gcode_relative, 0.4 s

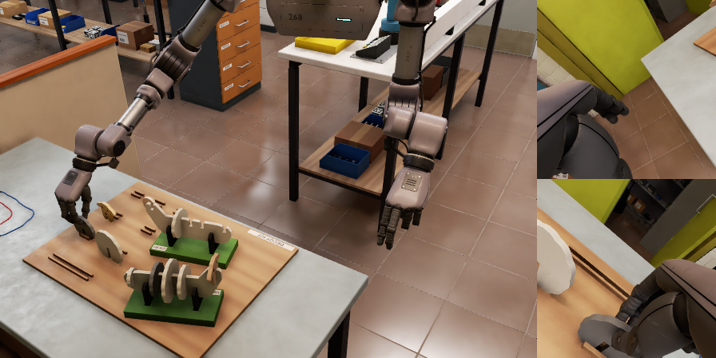R 414 -603 82, 5 -1 -100, 97 -25 5, 7, tips 15 36 125, 21 58 125, 5 57 125, -11 40 66, -27 38 60. L 445 240 231, 5 -1 -100, -96 26 -5, 96, tips 15 12 123, 26 -105 124, 5 -106 125, -11 -40 66, -27 -38 60. Base. Camera 1378 227 983, -79 -23 -56, -26 96 -3

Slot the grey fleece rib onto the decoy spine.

T1 G91 G1 X-0.5 Y-0.1 Z7.8 A0.0 B0.0 C0.5 S0.0
T1 M100 (thumb) 4.7 30.5 -17.1
T1 M100 (index) -1.0 -16.6 -7.3
T1 M100 (middle) 0.0 -15.2 -8.7
T1 M100 (ring) 0.1 0.1 -4.6
T1 M100 (little) 0.2 0.2 -2.9
